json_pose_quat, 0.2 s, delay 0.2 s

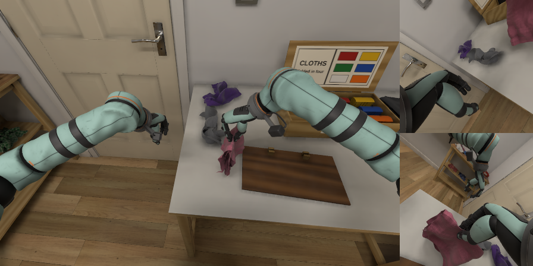R 515 -44 169, 0 0 -100, 29 96 0, 0, tips 12 29 105, 18 40 105, 4 40 106. L 544 172 122, -1 0 -100, -97 24 1, 30, tips 13 -18 104, 18 -60 105, 3 -61 105. Base. Head 5 38. Camera 159 8 563, 68 7 -73, 9 -100 -1
{"right": {"position": [0.515, -0.044, 0.169], "rotation": [0.001, -0.147, -0.989, -0.002], "gripper": 0.000, "thumb": [0.012, 0.029, 0.105], "index": [0.018, 0.040, 0.105], "middle": [0.004, 0.040, 0.106]}, "left": {"position": [0.544, 0.172, 0.122], "rotation": [0.002, 0.618, -0.786, -0.002], "gripper": 0.030, "thumb": [0.013, -0.018, 0.104], "index": [0.018, -0.060, 0.105], "middle": [0.003, -0.061, 0.105]}, "base": [0.000, 0.000, 0.000], "head": [0.088, 0.664]}

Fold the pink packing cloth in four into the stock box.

{"right": {"position": [0.518, -0.075, 0.183], "rotation": [0.005, -0.281, -0.960, -0.001], "thumb": [0.016, 0.058, 0.092], "index": [0.015, 0.023, 0.096], "middle": [0.004, 0.029, 0.099]}, "left": {"middle": [0.004, -0.061, 0.105]}}
